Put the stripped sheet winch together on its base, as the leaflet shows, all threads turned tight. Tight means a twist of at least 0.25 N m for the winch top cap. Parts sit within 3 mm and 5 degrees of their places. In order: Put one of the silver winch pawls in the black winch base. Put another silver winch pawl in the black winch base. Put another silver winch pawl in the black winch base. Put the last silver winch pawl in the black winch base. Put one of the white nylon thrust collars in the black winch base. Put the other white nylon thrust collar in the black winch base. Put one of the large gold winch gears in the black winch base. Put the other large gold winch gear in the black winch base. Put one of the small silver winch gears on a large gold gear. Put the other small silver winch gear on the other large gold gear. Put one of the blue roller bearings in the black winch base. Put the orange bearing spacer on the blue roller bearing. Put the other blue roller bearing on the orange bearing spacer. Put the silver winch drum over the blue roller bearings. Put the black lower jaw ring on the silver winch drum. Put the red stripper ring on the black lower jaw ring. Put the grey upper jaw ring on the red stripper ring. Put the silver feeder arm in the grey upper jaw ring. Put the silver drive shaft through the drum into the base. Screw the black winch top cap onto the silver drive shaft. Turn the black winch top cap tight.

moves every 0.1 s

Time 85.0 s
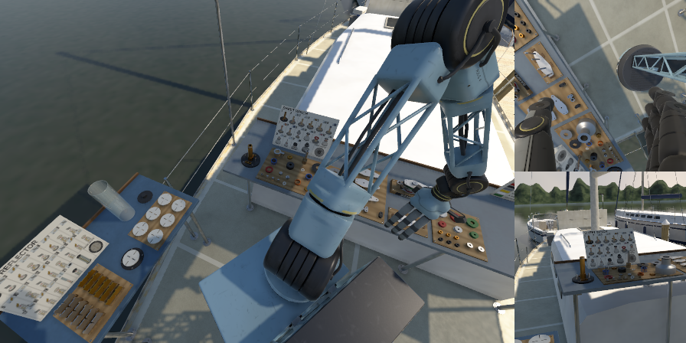C552 R652691344500600500417500444152t500408676i530590678m500590678r470590678e579533354

hold
B504500495
B515500483
B528499466
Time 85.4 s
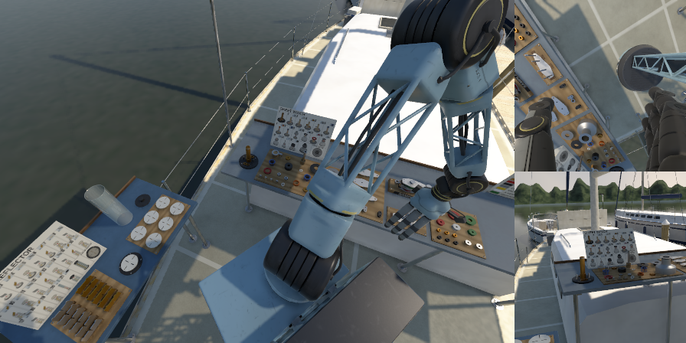C552 R652691344500600501417500444152t500408676i530590678m500590678r470590678e578533354

R499500502 B540498451
B548498442
R500500499 B552497439
B551497439
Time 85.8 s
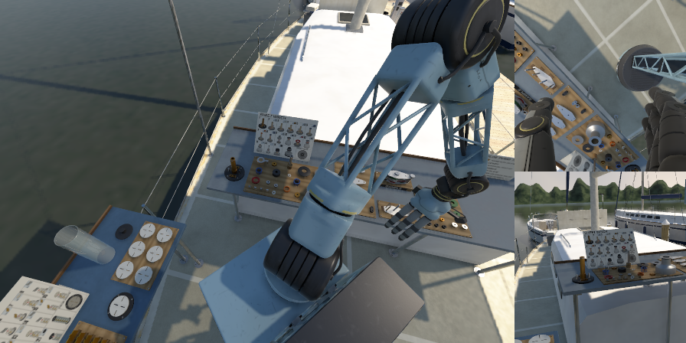C552 R653691343500600500417500444152t500408676i530590678m500590678r470590678e579533353

B545498447
B536499459
B523499473
R501500499 B509500488
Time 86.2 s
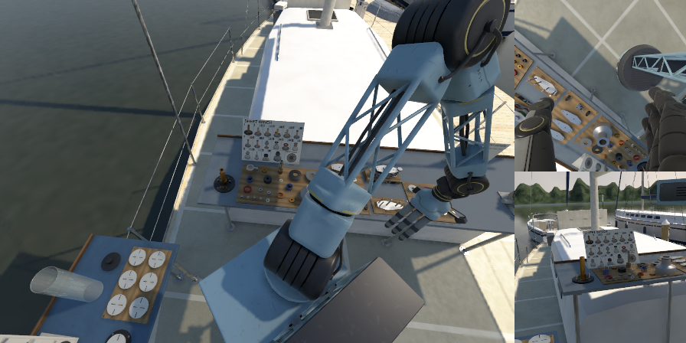C552 R653691343500600500417500444152t500408676i530590678m500590678r470590678e580533353

R500500500
hold
hold
hold
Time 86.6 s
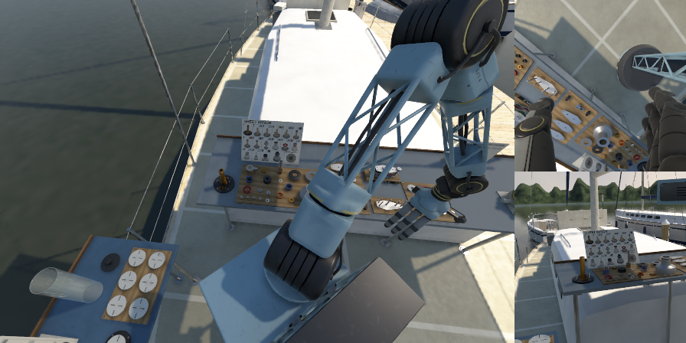C552 R652691344500600500417500444152t500408676i530590678m500590678r470590678e579533354

hold
hold
hold
hold
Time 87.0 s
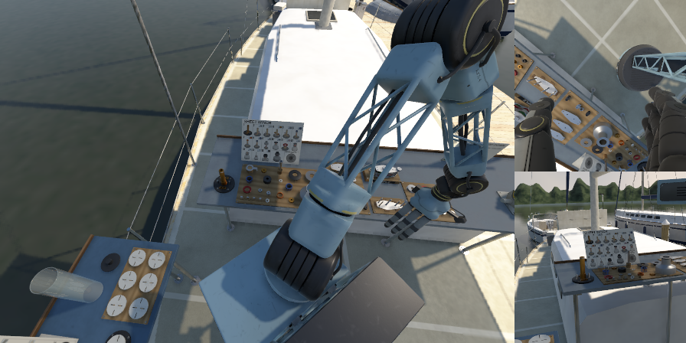C552 R652691344500600500417500444152t500408676i530590678m500590678r470590678e579533354

hold
Ri500507497r500507497
Ri500517491r500517491
Ri500523487r500523487
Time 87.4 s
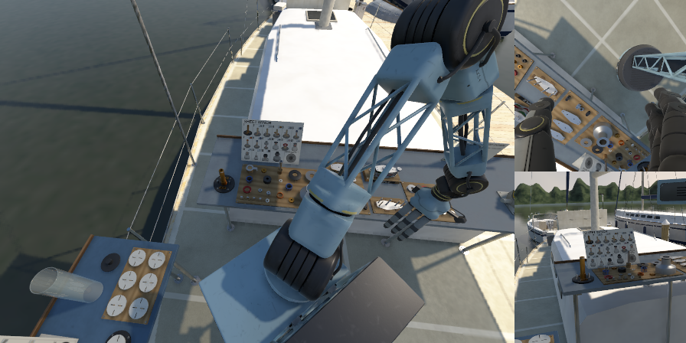C552 R652691344500600500417500444152t500408676i530601673m500590678r470601673e579533354

Ri500522486r500522486
Ri500515489r500515489
Ri500511492r500511492
hold
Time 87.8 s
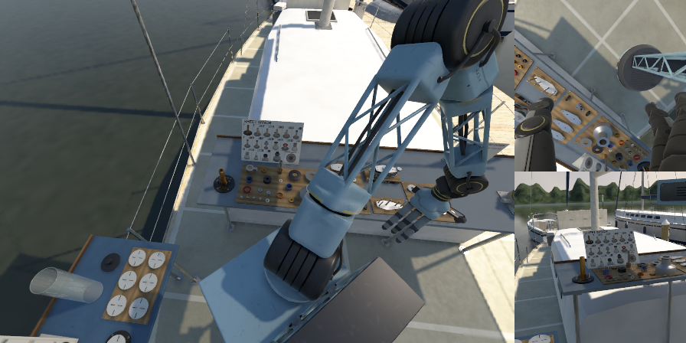C552 R652691344500600500417500444152t500407676i530621660m500590678r470621660e579533354

Ri500504497r500504497
R497500502500496500500t500502500m500498500
R486502511500483500500t500506500m500495500
R475503521500469500500t500508500m500492500
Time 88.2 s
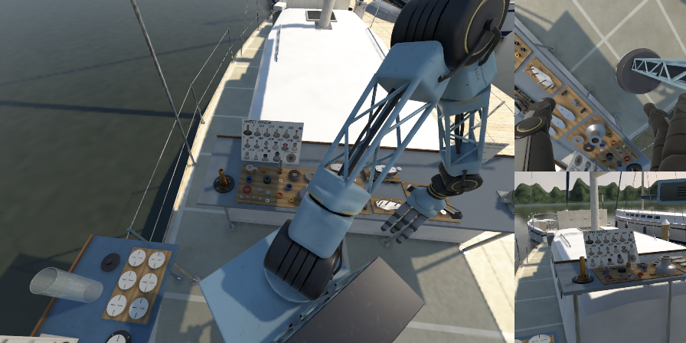C552 R650692346500600501424500435152t500410676i530624657m500587678r470624657e578532353

R467504528499458499500t500510500m500491500
R463504531499453499500t500510499m500490499
R461505532500452499500t500509499m500490499
R462505532500452499500t500507500m500490500e491489490
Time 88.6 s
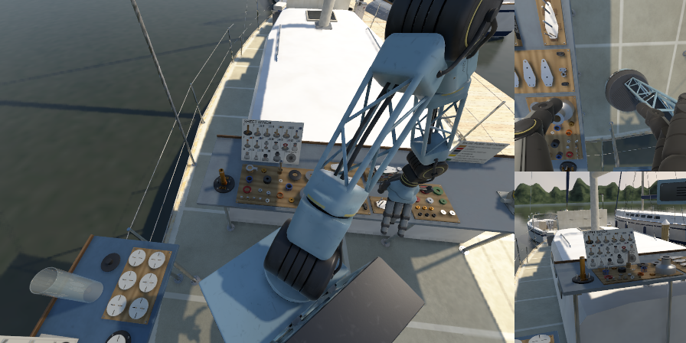C552 R634694358501600500481500402128t500422676i530624657m500574678r470624657e572527351

R462505532500452500500t500506500m500490500
R462505532500452500500t500506500m500489500
R462505533501452500500t500507500m500489500
R462505532501452500500t500508500m500489500
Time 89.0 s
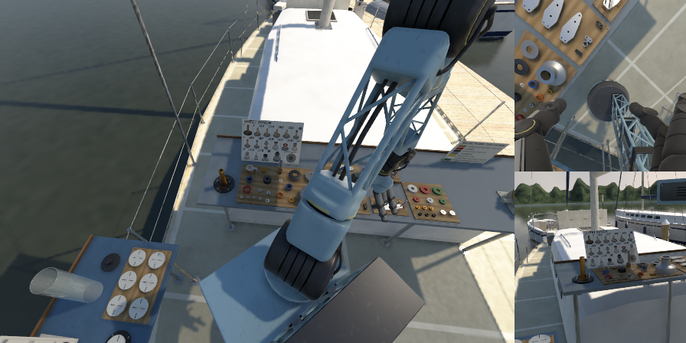C552 R616697374502600501560499420106t500430676i530624657m500559678r470624657e568524349

R462505531501453500500t500508499m500489500
R462505531501453500500t500509500m500489500
R462505532501452500500t500509500m500489495
R462505532501452501500t500509500m500488489
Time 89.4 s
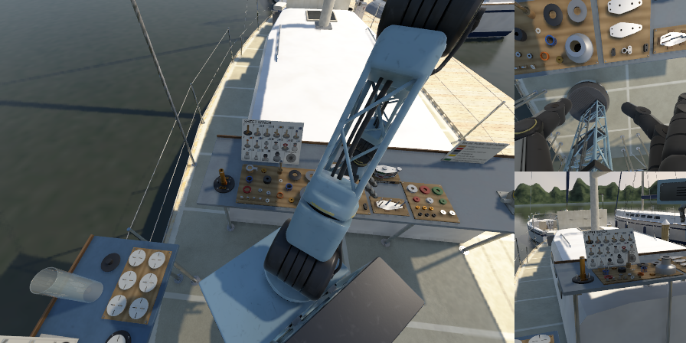C552 R601699386502600503596499472085t500439676i530624657m500547677r470624657e566524350

R462505532501452501500t500509500m500489486
R463505532501452501500t500509500m500490488e506506504
R463505532501453501500t500509497m500491492
R463505531501453501500t500510492m500490497
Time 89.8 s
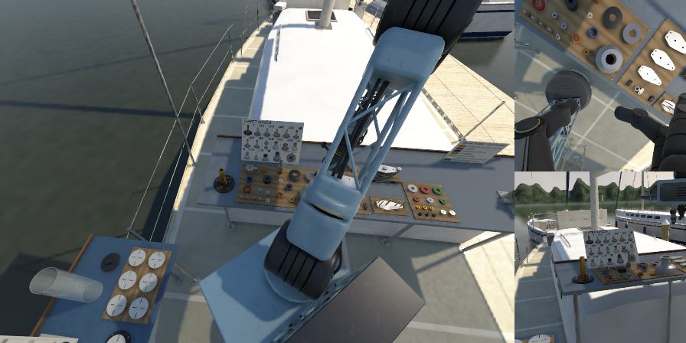C552 R585701400499600503590500543060t500449676i530624657m500532661r470624657e566527353

R462506532501452501500t500511487m500491499
R462506533501452501500t500511485m500490500
R462505532501452502500t500510489m500495500
R462505531501453502500t500509494m500495500
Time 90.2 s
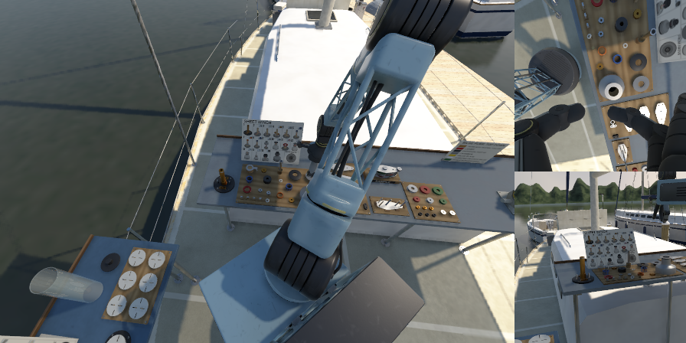C552 R566703416495600501529500596032t500466658i530624657m500521660r470624657e568532360

R463505532501453501500t500507499
R462505533500452501500t500506500e510520519
R461506533500452501500t500505501
R463506532500452501500t500506500
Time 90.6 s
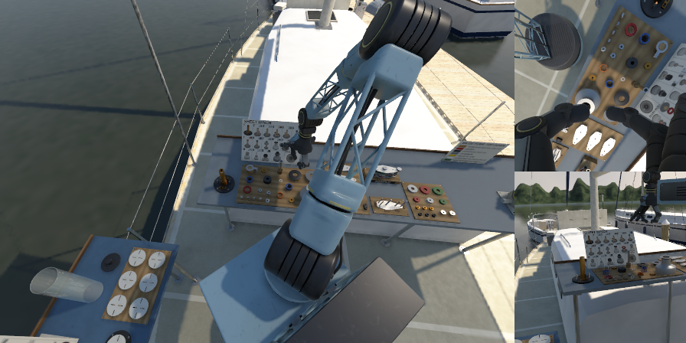C552 R550706430494600497457501590023t500473658i530624657m500519660r470624657e570540368

R462505532500452501500t500505500
R461505532500453501500t500505500
R463505530500455501500t500501499m500498499e501528523
R467505527500459500500t500502498i500498502m500495497r500498502e499527522
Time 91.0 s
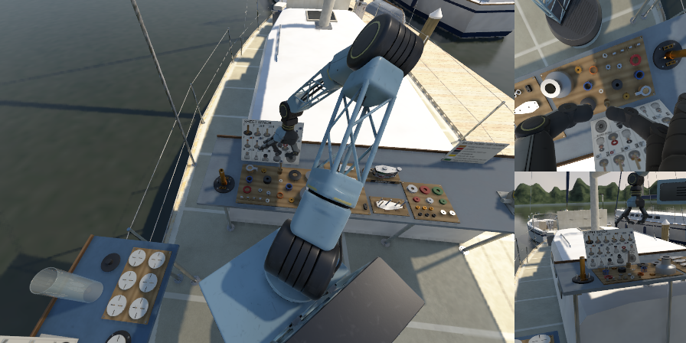C552 R534708443497600492409500541018t500477658i530624657m500518660r470624657e571552378

R473504523500466500500t500499500i500500499m500501500r500500499
R479503517500474500500t500502501m500502501
R488501509501486500500i500503497r500503497
R497500503
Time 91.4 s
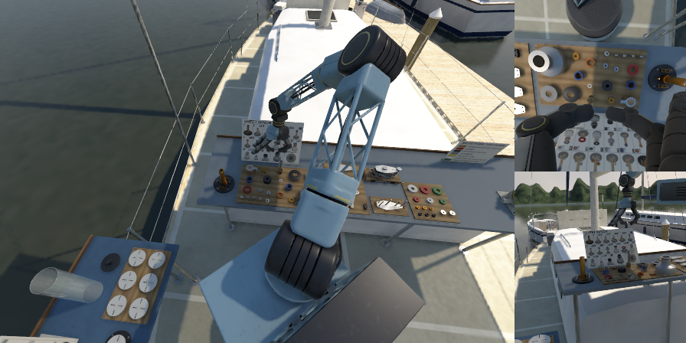C552 R527709450500600491400501510017t500478658i530621660m500519660r470621660e570560385

Rt500501500
hold
hold
hold
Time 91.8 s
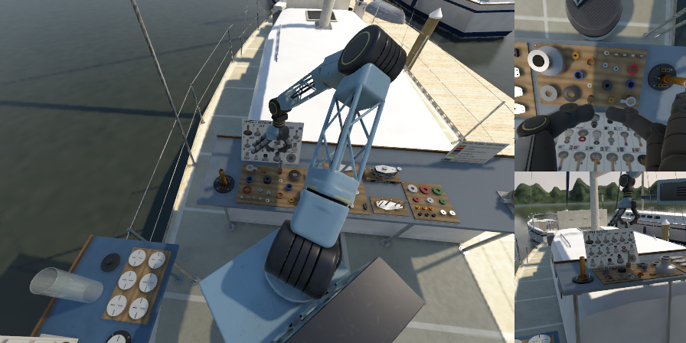C552 R527710450500600492401501511016t500479658i530623659m500519660r470622659e570559385

R500499499
Re502502498
hold
Re501503497
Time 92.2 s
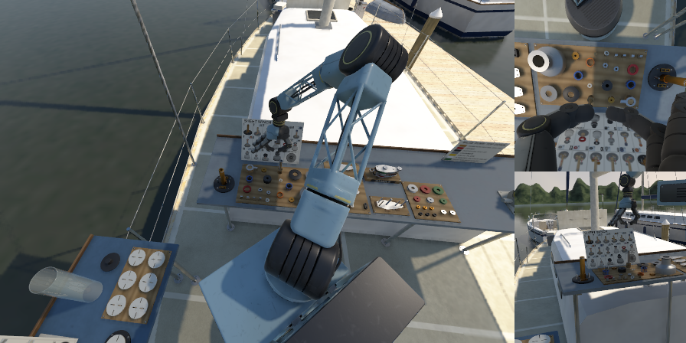C552 R527709449500600492401501511016t500479658i530623659m500519660r470622659e570559384

Re500503496
Re500504496
Re500504496
Re501505496
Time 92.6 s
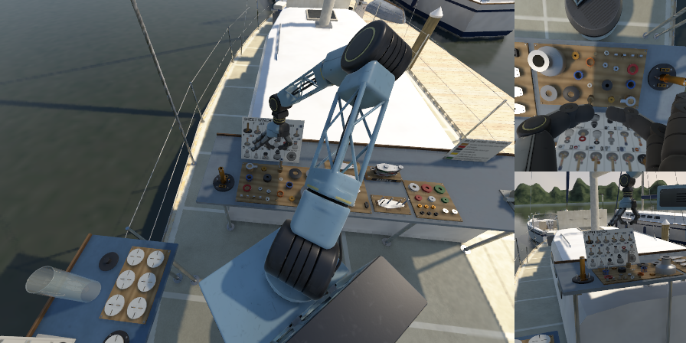C552 R527704450500600492401501511016t500479658i530623659m500519660r470622659e570556382

Re501505495
Re500505495
Re500506494
Re500507494
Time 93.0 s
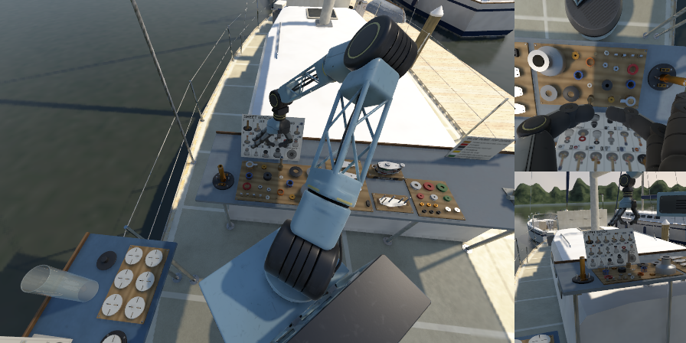C552 R526699450500600492401500511016t500479658i530623659m500519660r470622659e570553380

R500499500e500507493
Re500508493
Re500508492
Re500509492
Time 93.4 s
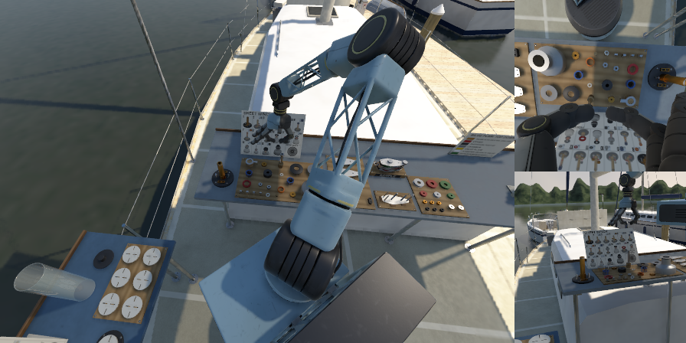C552 R526691450500600492401500511016t500479658i530623659m500519660r470622659e570548377

Re500510492
Re500510492
Re499510492
Re499511492
